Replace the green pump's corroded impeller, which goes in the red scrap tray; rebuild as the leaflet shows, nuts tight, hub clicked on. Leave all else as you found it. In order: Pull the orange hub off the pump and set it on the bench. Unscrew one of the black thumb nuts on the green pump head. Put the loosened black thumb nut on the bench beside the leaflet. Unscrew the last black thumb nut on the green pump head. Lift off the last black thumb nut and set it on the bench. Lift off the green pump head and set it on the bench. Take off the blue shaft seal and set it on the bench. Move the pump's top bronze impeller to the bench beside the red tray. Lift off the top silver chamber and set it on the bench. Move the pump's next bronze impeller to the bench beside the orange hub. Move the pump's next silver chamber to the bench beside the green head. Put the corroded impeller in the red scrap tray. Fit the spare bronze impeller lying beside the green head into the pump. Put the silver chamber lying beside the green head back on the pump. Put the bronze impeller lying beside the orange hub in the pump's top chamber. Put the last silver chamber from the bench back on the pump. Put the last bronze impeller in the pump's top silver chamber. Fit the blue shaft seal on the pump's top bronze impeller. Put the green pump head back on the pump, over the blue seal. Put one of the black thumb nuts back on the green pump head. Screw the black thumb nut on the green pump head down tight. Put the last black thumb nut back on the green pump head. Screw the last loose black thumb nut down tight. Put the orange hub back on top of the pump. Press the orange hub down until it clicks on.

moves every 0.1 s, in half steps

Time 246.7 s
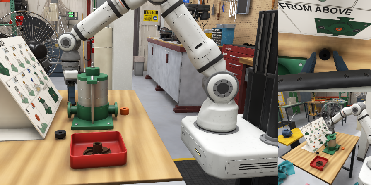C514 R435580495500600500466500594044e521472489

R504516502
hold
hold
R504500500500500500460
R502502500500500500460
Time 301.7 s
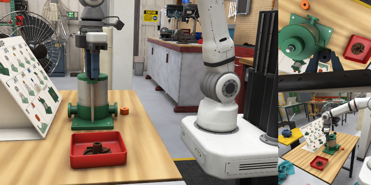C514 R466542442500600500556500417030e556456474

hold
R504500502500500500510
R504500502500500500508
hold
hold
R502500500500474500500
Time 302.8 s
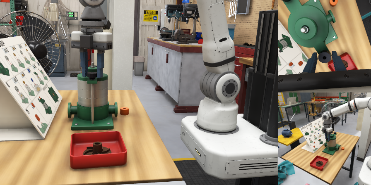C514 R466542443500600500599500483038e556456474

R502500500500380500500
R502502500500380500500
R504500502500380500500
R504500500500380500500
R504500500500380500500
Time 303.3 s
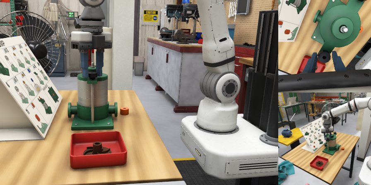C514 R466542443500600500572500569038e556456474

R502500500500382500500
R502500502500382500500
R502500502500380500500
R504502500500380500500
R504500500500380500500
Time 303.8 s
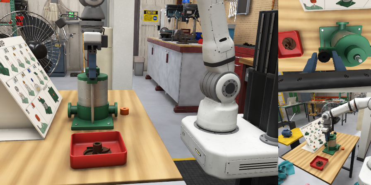C514 R466542443500600500468500595038e556456474

R504500500500380500500
R502500500500382500500
R502502500500382500500
R502502500500380500500
R504500502500380500500
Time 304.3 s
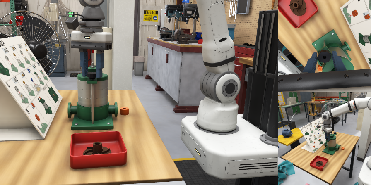C514 R466542443500600500402501522038e556456474

R504500502500380502500
R504500500500382502500
R502500500500380500500
R502500500500380500500
R502500502500380500500
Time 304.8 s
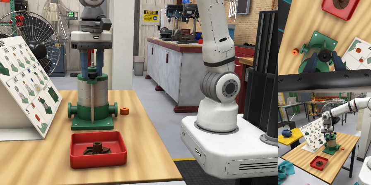C514 R466542443500600500431500428038e556456474

R504500502500382500500
R504500500500382500500
R502502500500406500500
R502500500500448500500
hold
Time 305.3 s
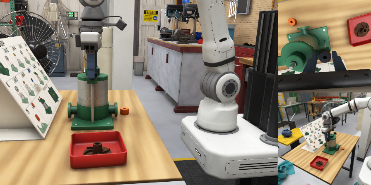C514 R466542443500600500507500400038e556456474

hold
R504500500500500500462
hold
hold
hold
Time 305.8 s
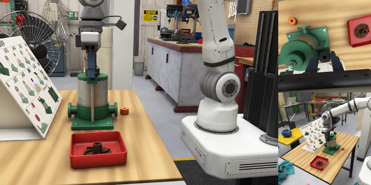C514 R466542443501600500508500400030e556456474

hold
hold
R502502502500526502500
R502502502500570502500
R502502502500604500500
R502502502500618500500
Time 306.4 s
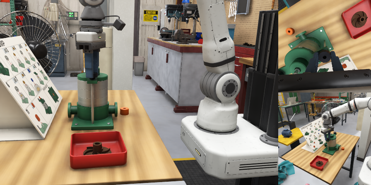C514 R466542443500600500479500402030e556456474

R502502502500620500500
R502502502500620500500
R502502502500618500500
R502502502500618502500
R502502502500620500500
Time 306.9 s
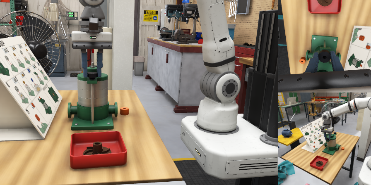C514 R466542442500600499406500467030e556456474

R502502502500620500500
R502502502500620500500
R502502502500620500500
R502502502500620500500
R502502502500620500500
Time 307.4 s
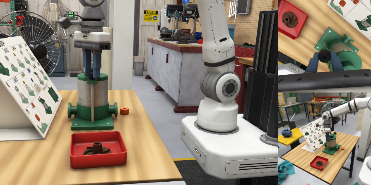C514 R466542442500600499430500572030e556456474

R504502502500620500500
R504502502500620500500
R504502502500618500500
R504502502500618500500
R504502502500620500500
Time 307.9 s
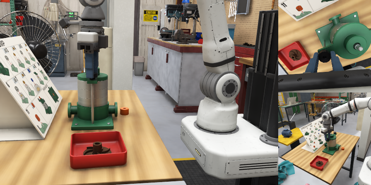C514 R466542443500600500525500597030e556456474

R504502502500620500500
R504502502500620500500
R504502502500620500500
R504502502500620500500
R504502502500618500500
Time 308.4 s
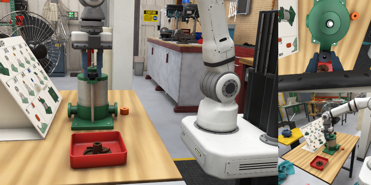C514 R466542443500600500596500528030e556456474

R504502502500618500500
R504502502500620500500
R502502502500620500500
R502502502500620500500
R502502502500596500500
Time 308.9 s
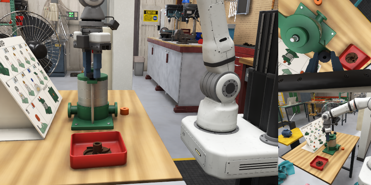C514 R466542443500600500574500432030e556456474

R502502502500552500500
hold
hold
hold
R502502502500498500510
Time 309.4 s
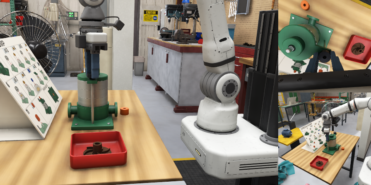C514 R466542443500600500556500417030e556456474

R502502502500498500508
hold
R504500500
R504500500500476500500
R504500500500432500500
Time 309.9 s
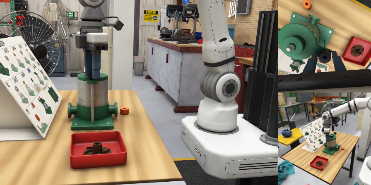C514 R466543443501600500565500424038e556456474

R502500500500396500500
R502500500500382500500
R502500502500380500500
R504500502500380500500
R504500500500382500500
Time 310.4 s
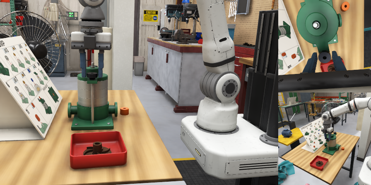C514 R466542443500600500599500514038e556456474

R504500500500382500500
R502500500500380500500
R502500502500380500500
R502500500500380500500
R504502500500380500500
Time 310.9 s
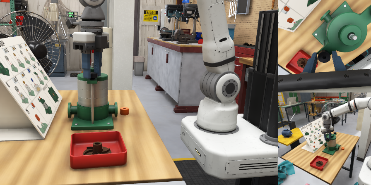C514 R466542443500600500548500588038e556456474

R504502500500380500500
R504500502500382500500
R502500502500382500500
R502500500500380500500
R502500500500380500500
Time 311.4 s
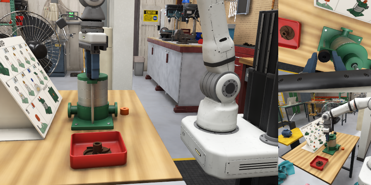C514 R466542443500600500441500581038e556456474

R504500500502380500500
R504500500502382500500
R504502500500382500500
R502502500500380500500
R502500502500380500500
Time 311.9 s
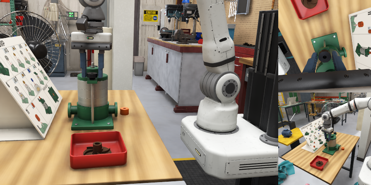C514 R466543443500600500400500491038e556456474

R502500500500380500500
R502500502500380500500
R504500502500380500500
R504500500500382500500
R504500500500382500500
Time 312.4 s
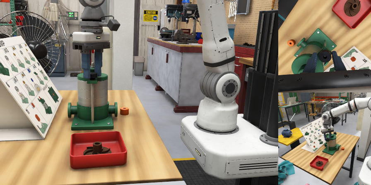C514 R466542443500600500447500415038e556456474

R502500500500380500500
R502500500500404500500
R502500500500448500500
hold
hold
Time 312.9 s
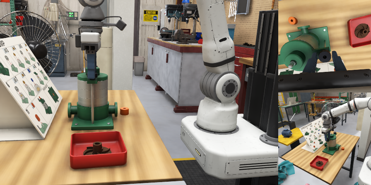C514 R466542443500600500508500400038e556456474

R504502502500502500462
hold
hold
hold
hold
hold
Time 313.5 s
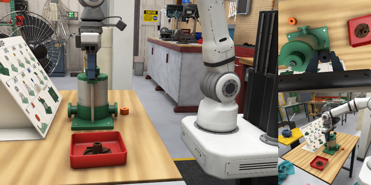C514 R466543443501600500508500400030e556456474

R502500502500524502500
R502500502500568502500
R502500502500604502500
R502500502500618500500
R502500502500620500500
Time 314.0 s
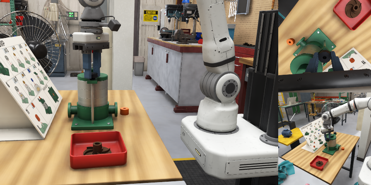C514 R466543442501600500442500419030e556456474

R502500502500620502500
R502500502500620502500
R502500502500620502500
R502500502500620500500
R502500502500620500500
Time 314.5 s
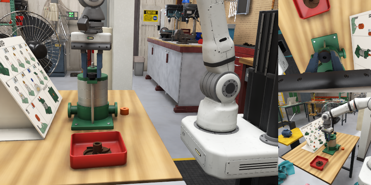C514 R466543442500600500400500498030e556456474

R502500502500620502500
R502500502500620502500
R504500502500618502500
R504500502500618502500
R504500502500620500500
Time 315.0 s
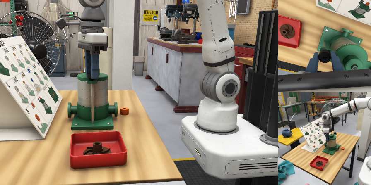C514 R466543442500600500455500589030e556456474

R504500502500620500500
R504500502500620500500
R504500502500620500500
R504500502500620500500
R504500502500620500500
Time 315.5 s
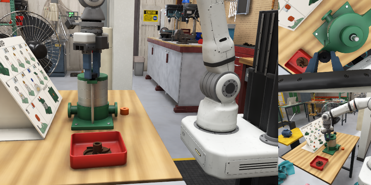C514 R466543443500600500545500589030e556456474

R504500502500620500500
R504500502500618500500
R504500502500618500500
R504500502500620500500
R504500502500620500500
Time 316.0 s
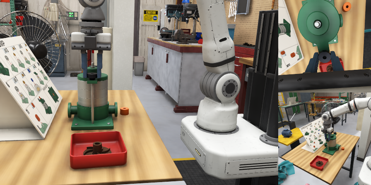C514 R466543443500600500600500498030e556456474

R504500502500620500500
R502500502500620500500
R502500502500620500500
R502500502500594500500
R502500502500552500500
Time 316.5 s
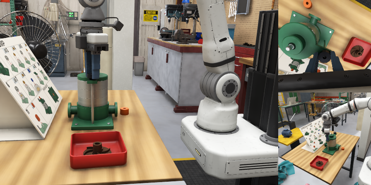C514 R466543443500600500559500419030e556456474

hold
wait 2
R502500502500498500510
R502500502500498500508
hold
hold
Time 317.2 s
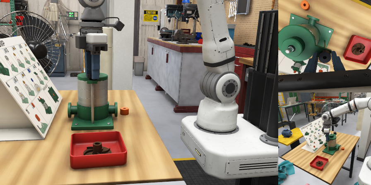C514 R466543443500600500556500417034e556456474

hold
hold
R504500500500476500500
R504500500500432500500
R504500500500396500500
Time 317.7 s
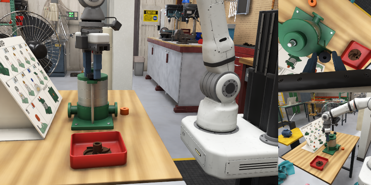C514 R466543443501600500578500437038e556456474

R502500500500382500500
R502500500500380500500
R502500500500380500500
R504500502500380500500
R504500502500382500500
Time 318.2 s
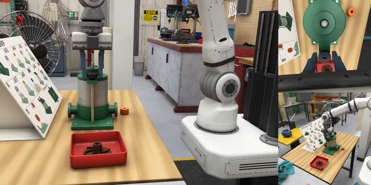C514 R466543443500600500597500524038e556456474

R502500502500382500500
R502500500500380500500
R502502500500380500500
R504502500500380500500
R504500500500382500500
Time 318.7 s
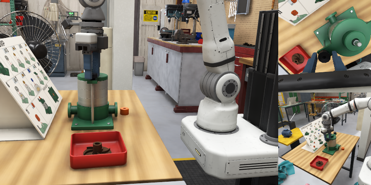C514 R466543443500600500529500596038e556456474

R502500500500382500500
R502500500500380500500
R502500502500380500500
R504500502500380500500
R504500500500380500500
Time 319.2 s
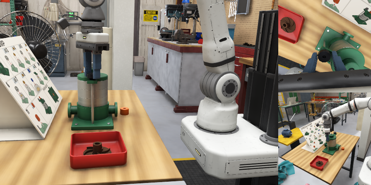C514 R466543443500600499433500575038e556456474

R504502500502380500500
R502500500502382500500
R504500500500382500500
R502500500500380500500
R502502502500380500500
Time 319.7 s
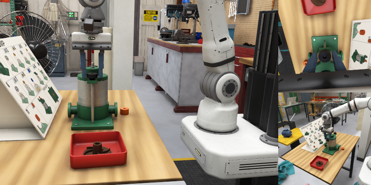C514 R466543443500600500404500471038e556456474

R502500502500380500500
R504500502500382500500
R504500500500382500500
R504500500500380500500
R502500500500380500500
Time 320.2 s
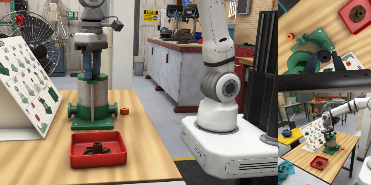C514 R466543443500600500465500406038e556456474

R502500500500404500500
R502500500500448500500
hold
hold
R504502502500502500462
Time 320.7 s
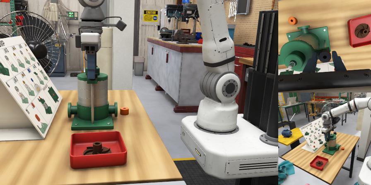C514 R466543443500600500508500400038e556456474

hold
hold
R502500502
hold
hold
R502500502500522500500
